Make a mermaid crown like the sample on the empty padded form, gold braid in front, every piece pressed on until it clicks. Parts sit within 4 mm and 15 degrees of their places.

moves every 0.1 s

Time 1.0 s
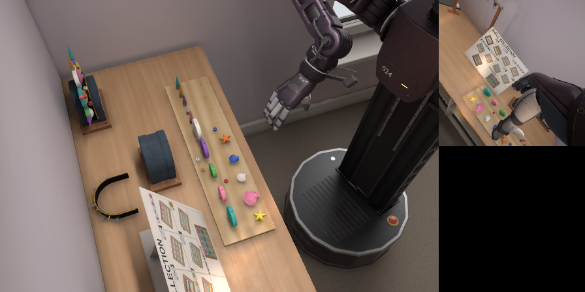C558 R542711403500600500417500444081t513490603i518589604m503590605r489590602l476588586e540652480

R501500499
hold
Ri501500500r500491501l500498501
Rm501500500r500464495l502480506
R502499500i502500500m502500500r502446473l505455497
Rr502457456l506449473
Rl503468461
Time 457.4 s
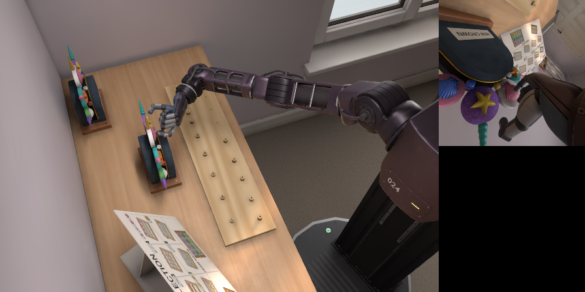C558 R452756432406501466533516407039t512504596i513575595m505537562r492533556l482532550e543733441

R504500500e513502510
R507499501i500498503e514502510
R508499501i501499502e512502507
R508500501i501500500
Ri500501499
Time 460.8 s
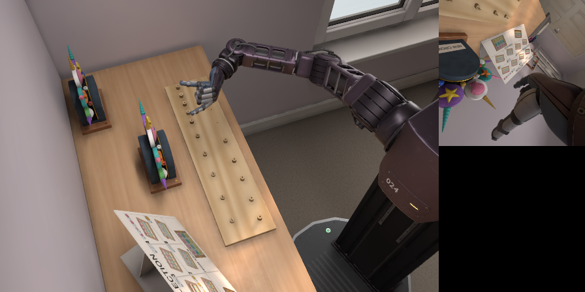C558 R478739441405501468532515406061t513489603i513589603m505537562r492533556l482532550e576731459

hold
hold
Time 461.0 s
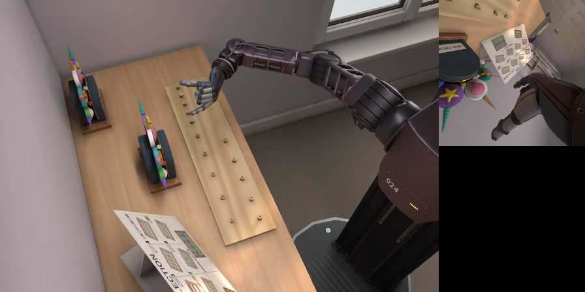C558 R478739441405501468532515406061t513489603i513589603m505537562r492533556l482532550e576731459

hold
hold
hold
hold
hold
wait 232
done
